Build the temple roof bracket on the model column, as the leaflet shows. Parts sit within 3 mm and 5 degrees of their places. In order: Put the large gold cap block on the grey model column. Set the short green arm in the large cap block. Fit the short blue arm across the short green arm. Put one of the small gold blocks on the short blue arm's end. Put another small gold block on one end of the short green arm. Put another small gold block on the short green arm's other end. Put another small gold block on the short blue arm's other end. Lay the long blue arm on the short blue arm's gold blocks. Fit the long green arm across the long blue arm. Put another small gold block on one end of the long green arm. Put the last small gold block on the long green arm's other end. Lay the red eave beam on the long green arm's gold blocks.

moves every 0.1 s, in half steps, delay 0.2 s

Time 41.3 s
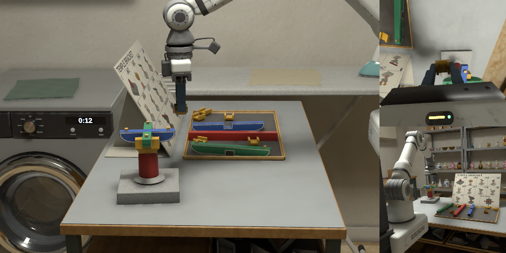C518 R490612630500600500508500400032e578521642

R476494446499506501500
R486510468499504501500
R494520486
R498516496
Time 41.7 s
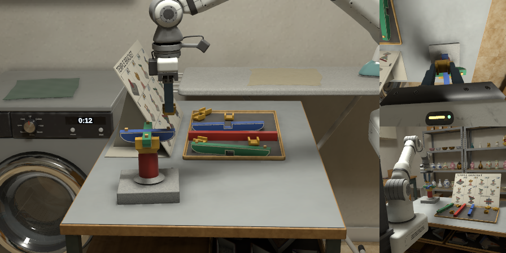C518 R484609617500600500503500400032e573527635

hold
R501500501
hold
hold
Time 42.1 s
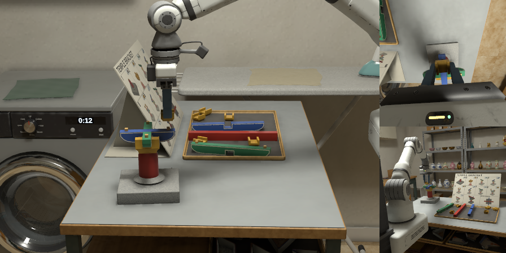C518 R484612616500600500502500400032e572529634

R503508500
R504516501
R503520500
R500518500
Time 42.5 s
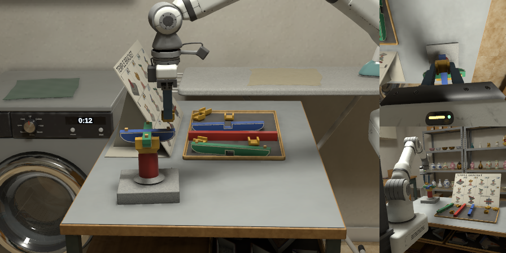C518 R484613616500600500502500400032e572529634

R500516500
R500514500
R500510500
R500508500
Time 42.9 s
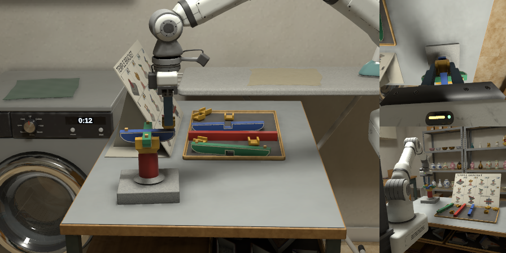C518 R484617616500600500502500400032e571530634

hold
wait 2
R500500500500500500510
hold
hold
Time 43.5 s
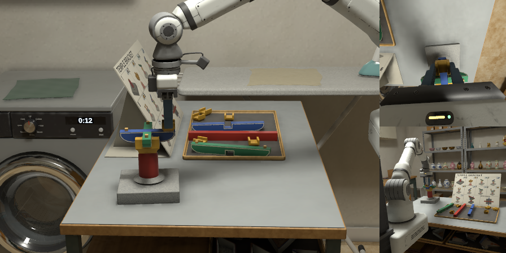C518 R484619616500600500502500400032e571530634

hold
hold
hold
R500476500
R502452504500502500500
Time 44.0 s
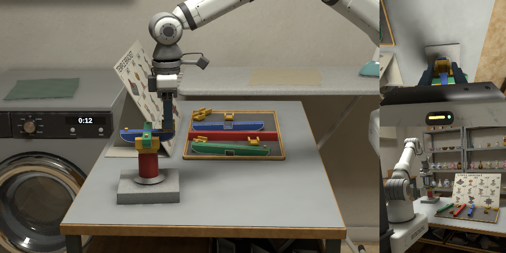C518 R484619616500600500502500400042e570530634

R507436519500504500500
R509438541500508500500
R515460567500514500500
R520484588500518500504
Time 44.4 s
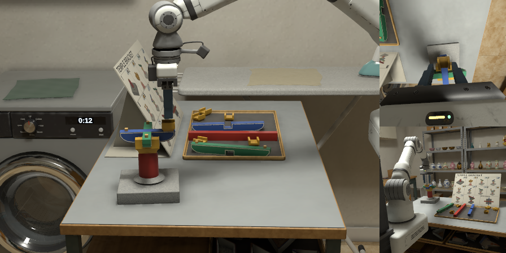C518 R484610617500600500501500400042e573527635

R524504596500520500500
R524516596501520499500
R524526594501518499500
R524532594500518500500
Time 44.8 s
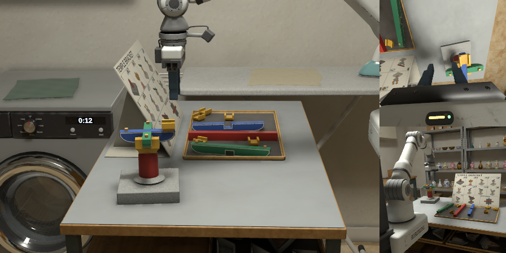C518 R489606635499600500488500401046e578520643

R524534594500520500500
R522538592500520500500
R520542588500518500500
R522546587501516499500
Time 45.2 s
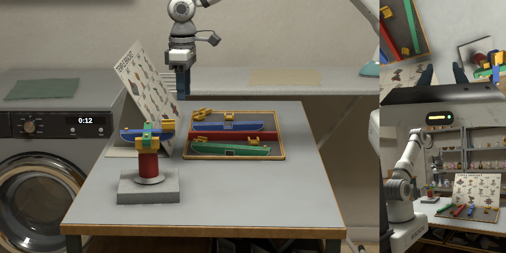C518 R494612655500600500474500403046e580518652

R522550584501516499500
R520552582501518501500
R520556580501518501500
R518560575500516500500
